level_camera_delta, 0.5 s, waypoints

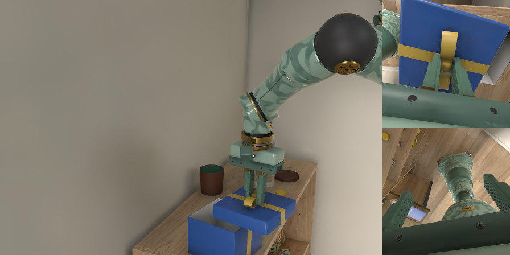R 551 218 1315, 0 100 0, 94 0 34, 110. L 144 449 971, 0 100 0, -81 0 58, 17. Camera 1663, 0 28 96, 100 0 0

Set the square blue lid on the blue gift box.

R500500500 L459505541499500512492
